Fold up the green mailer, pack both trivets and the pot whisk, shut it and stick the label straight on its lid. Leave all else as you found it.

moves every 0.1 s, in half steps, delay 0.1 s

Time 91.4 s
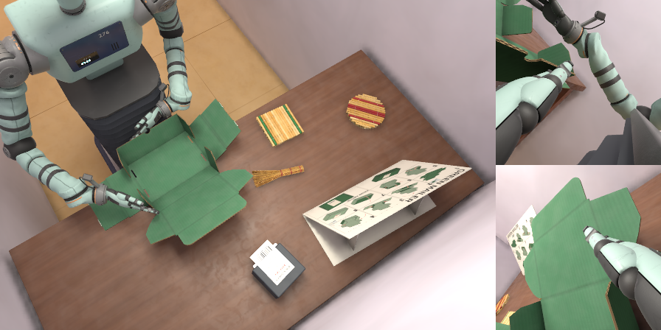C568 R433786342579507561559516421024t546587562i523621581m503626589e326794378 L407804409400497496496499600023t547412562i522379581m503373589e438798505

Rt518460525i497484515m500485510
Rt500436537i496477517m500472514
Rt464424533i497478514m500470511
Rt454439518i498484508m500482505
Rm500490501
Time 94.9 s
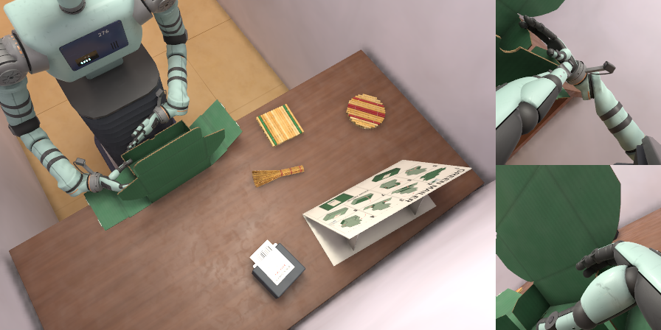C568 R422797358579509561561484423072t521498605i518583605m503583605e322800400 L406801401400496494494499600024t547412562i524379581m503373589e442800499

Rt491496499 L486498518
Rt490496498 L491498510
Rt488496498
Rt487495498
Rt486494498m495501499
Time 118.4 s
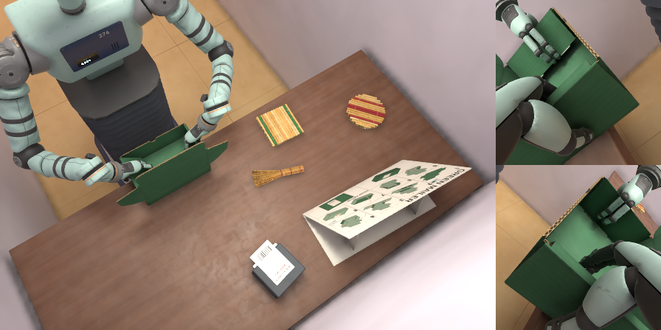C568 R419809360500600500588500548067t513502605i518581606m503582605e337792369 L465810390500600500579500562004t511467603i517452604m504450604e486788471

Rt500504500i500495500m500496500
Rt500504500i500495500m500495500
Rt500504500i500494500m500495500
Rt500504500i500494500m500495500
Rt500504500m500495500
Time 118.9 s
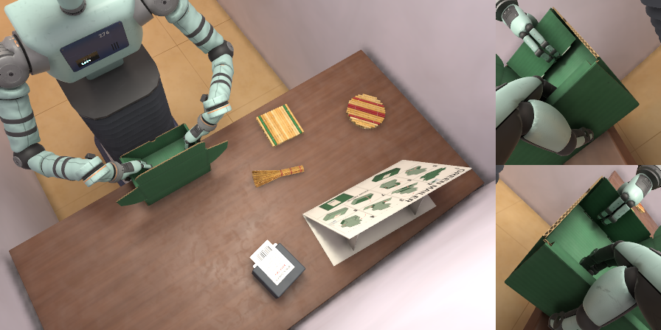C568 R419809360500600500588500548055t513509605i518576605m504577605e337792369 L465810390500600500579500562004t511467603i517452604m504450604e486788471

Rt500504500i500495500m500495500
Rt500504500i500494500m500495500
Rt500504499m500495499
R498498501t500505499i500495500
R497498499i500495500m500496500
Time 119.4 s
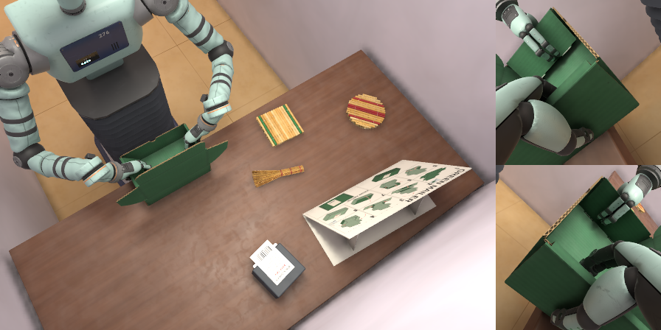C568 R419809360500600500588500548046t513513605i518571605m504572605e337792369 L465810390500600500579500562004t511467603i517452604m504450604e486788471

R497498499t500505500i500495500m500496500
R497498499t500506500i500495500m500496500
R497498499t500507499i500494499m500495499
R496498500t500508499i500493499m500495499
R496496500t500510498i499493499m500495499
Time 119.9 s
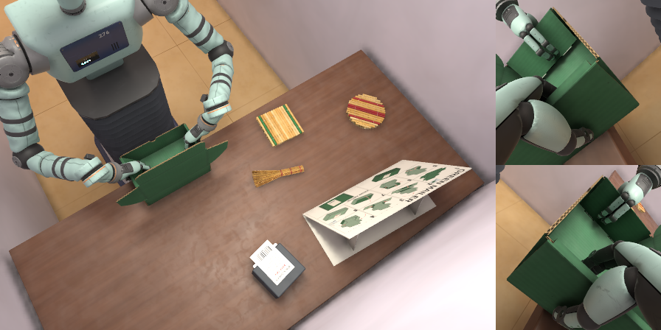C568 R419809360500600500588500548039t513516604i518567605m504568605e336792369 L465810390500600500579500562004t511467603i517452604m504450604e486788471

R497496499t500510498i499493499m500495499
R497498499t500511498i500493499m500495500
R497498499t501512498i500492499m500495500
Rt501512498i500492499m500495500
R498496501t501513497i500492499m500495499
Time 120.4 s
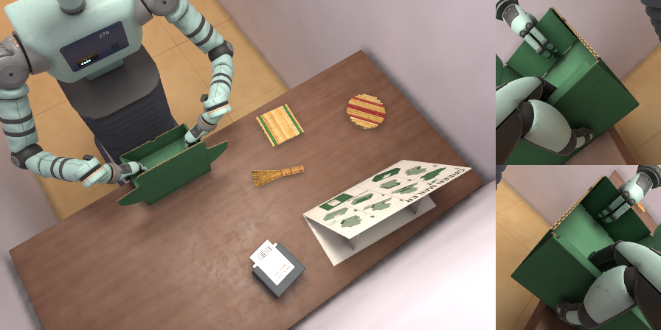C568 R418809359500600500588500548027t513522604i518560605m504562605e335792369 L465810390500600500579500562004t511467603i517452604m504450604e486788471

R497496499t501515496i500492499m500495499
Rt501516495i500492498m500495499
R498498501t501516495i500491498m500494499
R497498499t501517494i499490497
R497498499t501518494i499488497m500493498
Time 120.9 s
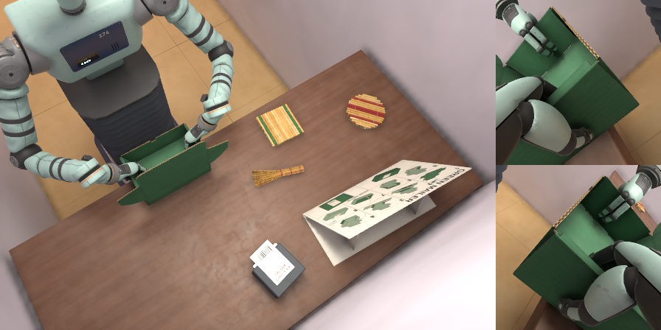C568 R417809359500600500588500548020t513525603i518557605m504559605e335791369 L465810390500600500579500562004t511467603i517452604m504450604e486788471

R497498499t502519494i499487497m500492498
R497498499t502519493i500486496 Lt503476488i500516492m500509495
R497498497t502520492i500485495m500491497
R497496499t502521491i500485495m500490497
hold
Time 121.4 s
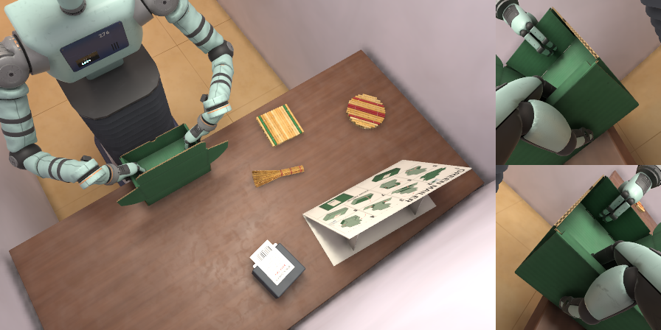C568 R416809358500600500588500548015t513528603i518555605m503557605e334791369 L465810390500600500579500561004t510467603i515452604m503450604e486788471

Rt502522491i499485495
Rt502523490i499486495m501492497
R501498502
Rt502523489i499487495m500494498
Rm500494498 Li502515493
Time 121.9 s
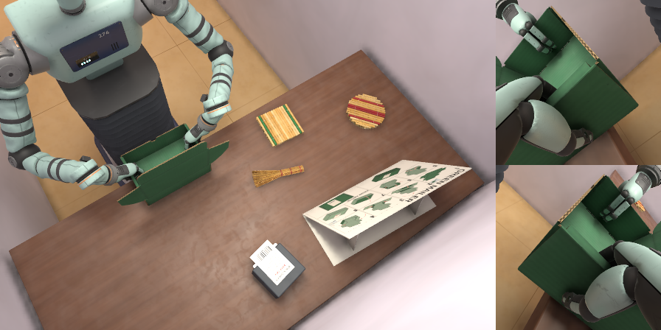C568 R416809358500600500588500548004t513533602i518549603m504551603e334791369 L465810390500600500579500561004t510468603i515453603m503451603e486788472

L502498499500502500500
R504498500i500488495 L503492497500504500500
R510496492500498500500 L506492489
R516496481 L514494480t503476489i501514494e498496477
R524496467 L520494469500498500500e498496467
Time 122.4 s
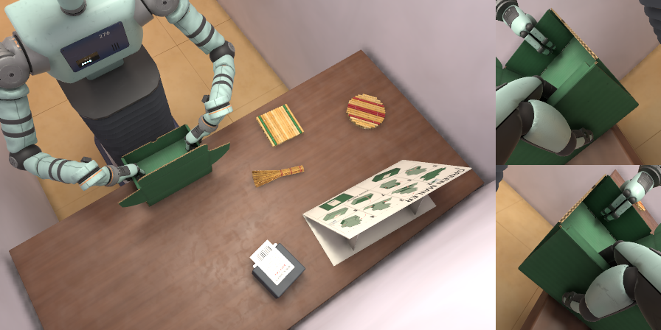C568 R417809357500600500588500548004t513533603i518549604m504550603e335791368 L467810389500600500580500560004t510468603i516453604m503451603e487787470

R530496456500498500500 L525496458
R533498453 L529496452
R535496452499498498500e547486482 L529496452498498501500
R529496459499498498500 L525496460
R523496470t502521490m500493497 L518494469
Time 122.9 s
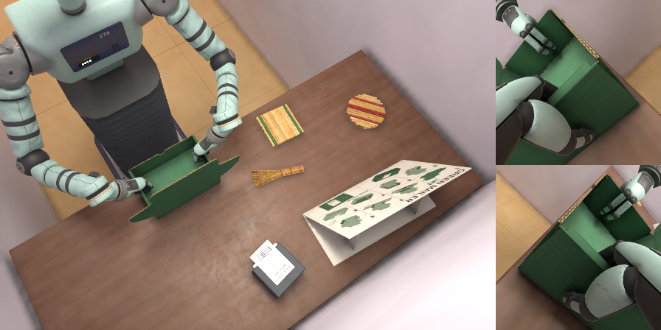C568 R425809345500600500587500550004t513533603i518549604m504550603e345787362 L474810378499600501579500562004t511468603i518453604m503451603e488785460

R513496484 L508494482
L502496495
R501496502
hold
Rt502518492i499490496m501494497 Lt502479490i499513494m501507497
R501502502t501508497i499496499m500497499 L497502499t501491497i499505498m500503499
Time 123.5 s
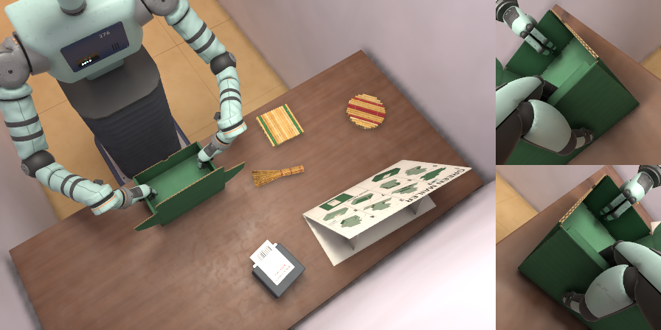C568 R428809340500600500587500550004t513533603i518549604m503550603e348785360 L477810374500600500579500562004t511468603i518453604m503451603e488783456

R501508502t499500500i501500500m499500500 L498508501t500501500i499500500m499500500
R499516503t500501500i501500500m499500500 L496516501i499499500m499499500
R499526503 L498526501i500499500
R501526502i499499500 L500524500t500499500
R498518501m501499500 L501518502
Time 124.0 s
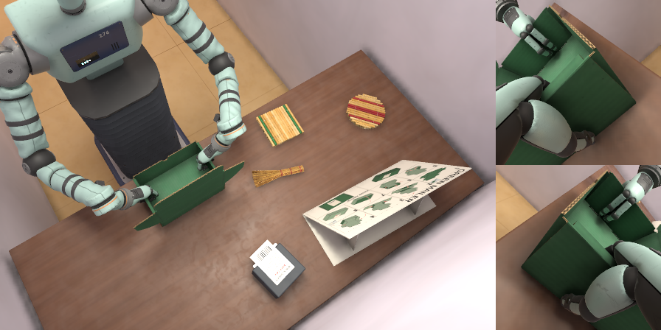C568 R428813340500600500587500550007t513530603i519550604m503551604e349786362 L477813373499600500579501562008t511471604i518451604m503450604e487784456

R498522501 L501522502t500498499
R499526498t501504499 L503526501t500497499
R497526499t501505498 L503528501t501496499
Rt501506498 Lt501495499i500502500m501502500
hold
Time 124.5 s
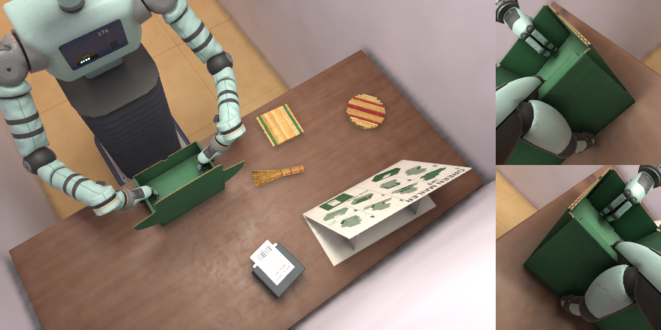C568 R428814341501600499587500550007t512530604i518549604m504550604e350786362 L477814373500600499579500562010t510472604i518451604m503450604e486784455

Rt501507498 Li500501500
Lt501494498m500501499
Rt502508497 Lt501493498
R499514498 L503516503
R499502498t502506497i501502500m500503500 L503504503t501494498i500499500m499500500e495506504
R499496498t501497498i501510500m499510500 L503498501t502503499i500492500m499493500
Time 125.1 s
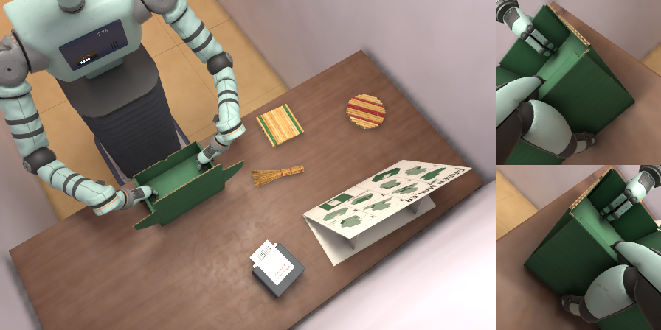C568 R428814341500600499587500550007t513530603i518549604m504550604e349786362 L477814374500600500579500562008t510472604i518452604m504451604e487784455

R497492499t501488500i500517501m500515501 L503494501t502511500i500483500m500485501
R498492501t500479501i500519501m500518501 Lt503520500i500480500m500480501
R498492501t500481502i499512501m500512501 L500494504t501518501i500486501
R497474503t499488501m500505500e505494496 L500476504t500511500m501491500
R497448503 L499450503t500504500m501495500
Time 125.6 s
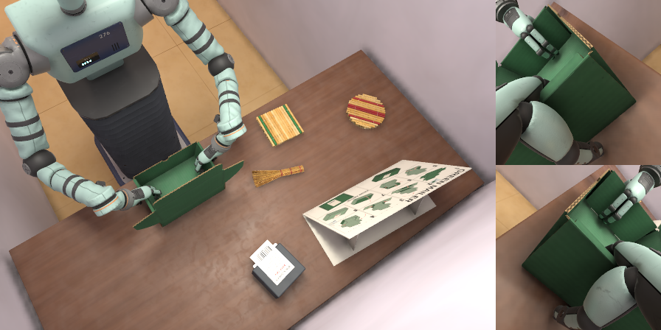C568 R429813340500600500587500550044t514513604i518569605m503569605e349786361 L477813373500600500579500562044t513488604i518432605m503431605e487784456

R499420503 L498420501t500501500m501498500
R499398503m500501501 L499398503500498500500i499500500m500501501
R493406503502512499500e496462463 L499404509501486502500m500502501e533464496
R484428504504528500500e484480480 L499428515501468504500
R481452505506548500500e471498496 L498454518502448506500
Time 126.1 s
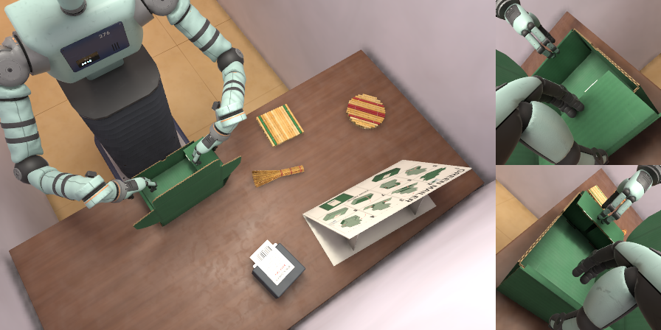C568 R428792341500600500588500547050t513508604i518570606m503571605e347778353 L477792374500600500576500565051t513492604i518429606m504428605e495776454

R478472504506566498500e463512510 L497472520500432506500m500501500
R474484504507580497500e460518518 L500482523501420508500
R471486507510588498500e462518519 L499486526502414510500e495514538
R469488508510592498500e469514519 L500488528502408510500e494512530
R467488508510596498500e479508512 L498488529502404510500e496508517
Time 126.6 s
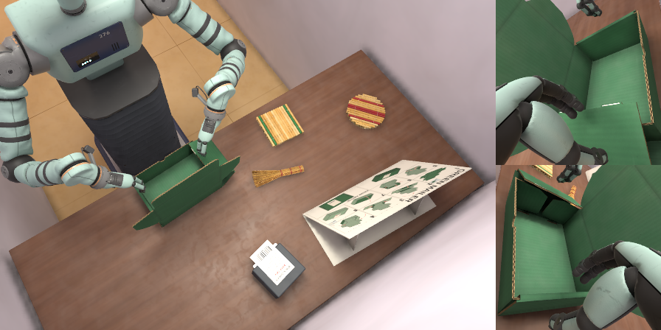C568 R422784342503600505600498492051t513507604i518570606m503571606e337780355 L477784379494600499527502596051t513492604i517429605m504429606e497777465

R469488508510590498500e493504505 L497488527502410510500e498502501
R472488506508580499500e504500499 L499488524501422508500e500498489
R480490503506560498500 L500490517500444506500
R488494502504538499500 L499494509501466504500
R495496504503518501500 L498496505501484502500
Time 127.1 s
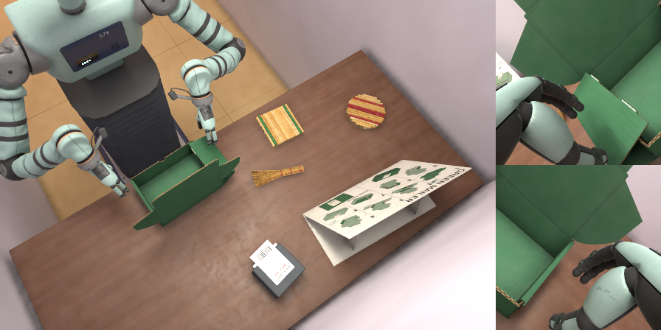C568 R414781343511599507558500419051t513507604i518570606m503571606e335781356 L477781386489599492446500584051t513492604i517429605m504429606e497778466

L497498503500494500500
R499498503
hold
R498498501
hold
L499496503
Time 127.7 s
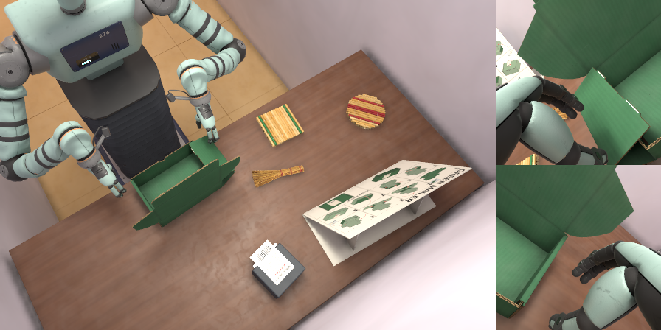C568 R413781343511599508552501414051t513507604i518570606m503571606e336781355 L477781386489599492439500579051t513492604i517429605m504429606e497777465

L497496503
hold
hold
R503498501497486499500t500503501i500499500m500498500 L501502504492512501500t500501501i500499500m500499500
R508502499497470499500t500509501i500494500m500492500 L506506504479528502500t500507501i500493500m500493500
R516504498496448501500t500508501i500492500m500492500 L510512505464546501500t500512500i500488500m500488500
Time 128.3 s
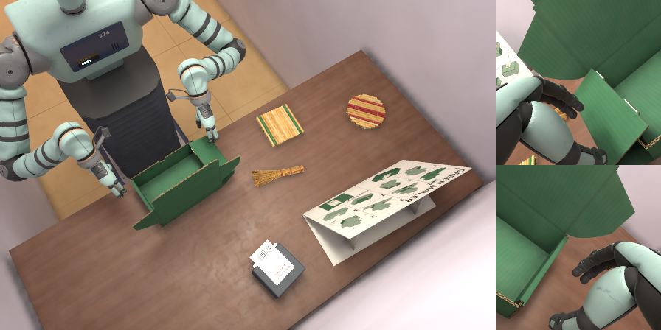C568 R414781343511599508553501415050t513508604i518570606m503571606e335781356 L477781387489599491440500580051t513492604i517429606m504429606e496778467

R522506496493428503500t500505499i500498499m500499499e494502502 L517516504452562497500t500515499i500488500m500484500
R526508494492418501500t500500499i500498500m500498500e503502501 L521516505445568496500t500512498i500492499m500488499
R527510492492414501500t500501500i500498500m500498500e512496493 L523518504441570497500i500494498e479500585
R524508491491414499500t500506499i500494499m500496499e523490487 L524520501442568499500e490496547
R522508491491416499500t500501500i500498500m500498500e532486483 L528520500446564499500e487510501
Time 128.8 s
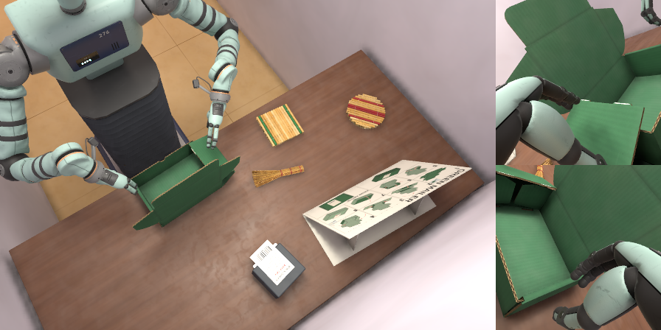C568 R420784342504600507595498469036t513515604i518564606m503564606e335780355 L480786386474588459495541591081t513510603i517415606m504411605e490783494

R521508494492420501500t500501500i500499500m500499500e538482481 L525516499449560500500e480526460
R518510495492424501500t500506500i500496500m500497500e541480480 L516512498451556500500
R516516496494434500500t500501500i500499500m500498500e539484485 L509510496456550498500
R516524496494446500500t500505499i500496499m500498499e538492494 L505508496463544497500
R510542498496466500500t500498500i500501500m500499500 L494514490476530499500
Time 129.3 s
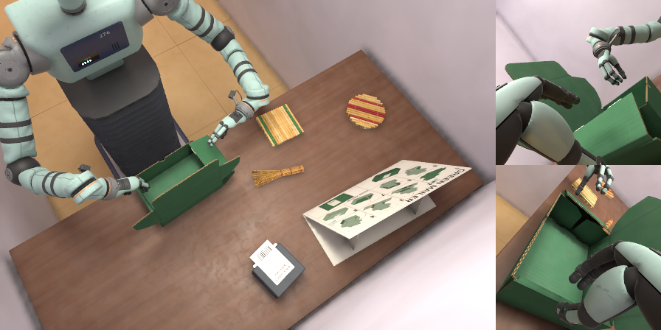C568 R426788339500600502591499541026t513521604i517559605m503560605e345776350 L486790385447564445537576553081t513511603i517415605m504411605e487787484

R504562500t500499500i500500501 L479526480
R499564503t500502501i500497501m500496501 L472530477
R496556501i500495500 L470528477
R498546501t500504500i500494499m500495500 L469510475506500493500
R498540501t500505500i500496500m500495500e508520521 L466490472515500483500t500496501i500499500m500502500
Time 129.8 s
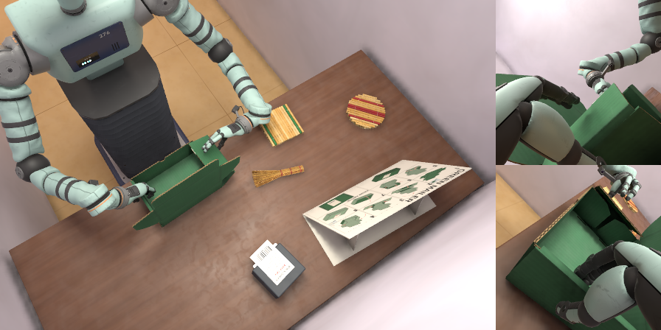C568 R427803339500600501584500554021t513522605i517556606m503557606e348781355 L481798380440559446544581539081t513511603i517415605m504411605e484789474

R498526501t500503499i500497499m500498499 L463484471521500477500t500492501i500503500m500506500
Rt499500500i501500500m500499500 L461488472525498471500t500496501
Rt500501500i500499500m500499500 L462496474526500468500i500503500m500505501
Rt500508498i500495499m500497499 L469504480525500471500t500494501i500499500m500500501
Rt501514496i499491497m500495498 L480514493524502474500t500488502i500502501m500501500
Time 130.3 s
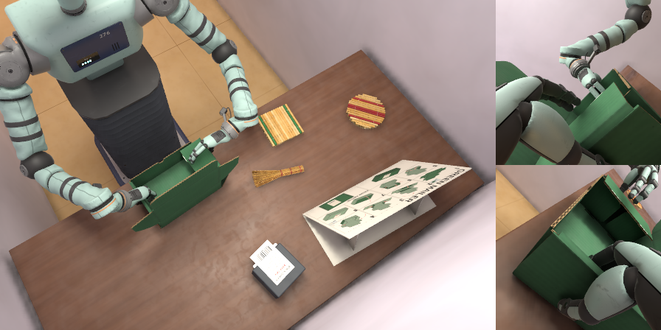C568 R427809339500600500584500554015t513524604i518552605m503553605e348784358 L472797372456580460560560553077t513507604i517418606m504417605e490785470

Rt501514495 L491520504521504477500t501482502i500507502m500503500
Rt500499501i500504501m500502501 L497516508513502484500t501483502i500508502m500504500
Rt500497501i501506502 L498504505506500493500t501487500i500507500m500504500
Rt500497501i501506502 Lt501498500i500501500m500501500
Ri500502501 Lt500502499i500498499
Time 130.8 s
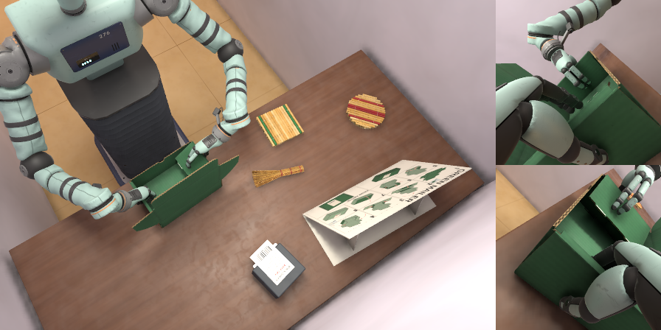C568 R427809339500600500584500554011t512527604i518550605m503551605e348784358 L470801372471592474569539561056t512491606i517424607m504420606e495780467

L498498501t500503499
Rt501501500 Lt500503499i500498499
Ri500499499
Rt501502500 Lm500501500
hold
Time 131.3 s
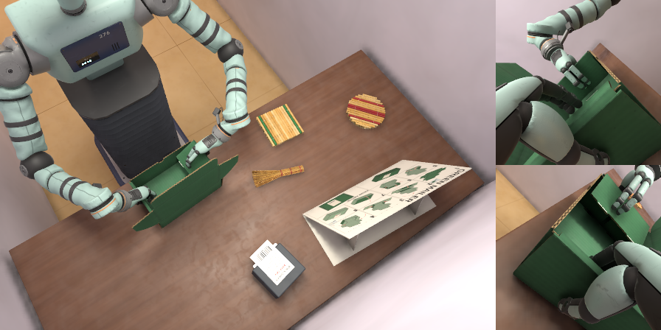C568 R427809339500600500584500554014t512525605i518552606m503552605e348784358 L470802372471592475569539561062t513496605i517422606m504420606e495781467

Lt500501500
Rt501502500 L494504502505500492500
L490512502516498481500
L491516499522496474500
Rt501502499 L495520498523498472500
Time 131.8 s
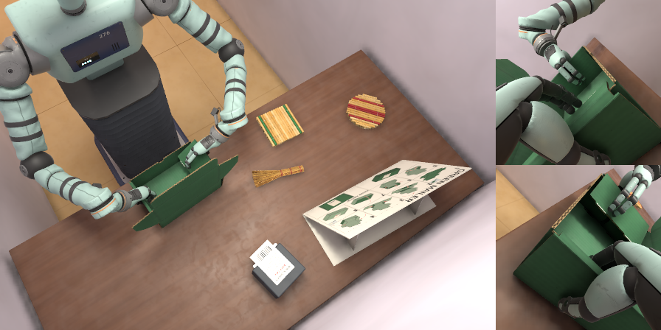C568 R427809339500600500584500554013t513526605i518552605m503552605e348784358 L469803373477595480571530563064t512497605i517421606m504421605e496779466

L499522496524500474500t500503500i501500499
Rt500502499 L500520496523500476500t500506500i501497499m500497500
L501514497515500483500t500505500m499496500
Lt500503500
Rt500501500 Lt500501500m500499500
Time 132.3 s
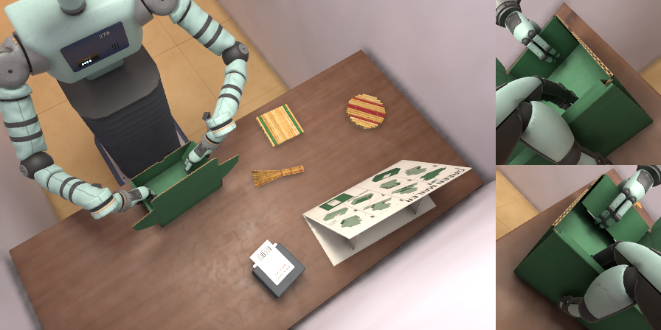C568 R427809339500600500584500554012t513527604i518552605m503552605e348784358 L470809372499600500574501567071t513503605i518419605m504419605e499773458

L501500502500500500500m500501500
Li500506501m500504500
L498498501i500502501m500505500
Rt500501500 Lm501500500
Lt500492501i499504500m500501500
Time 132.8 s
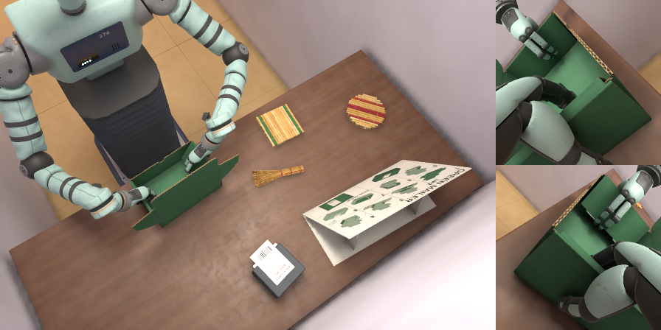C568 R427809339500600500584500554012t513527604i518552605m503552605e348784358 L470809372500600500574500567071t513504605i518421606m503420605e499773457

hold
Li500504500
Lt500496500i500505500m500502500
Li500505500m500502500
Lt499498500i500505500m500502500
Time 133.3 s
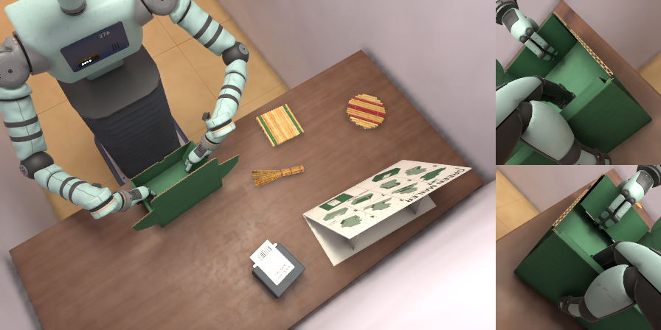C568 R427809339500600500584500554012t513527605i518552605m503552605e348784358 L470809372500600500574500567062t513497605i518424606m503421605e499773457

Lt499497500i500504500m500503500
Lt499497500i500504500
Lt500497500m500503500
Lt500497500i500504500
Rt499500499 L501500502t500497500m500502500
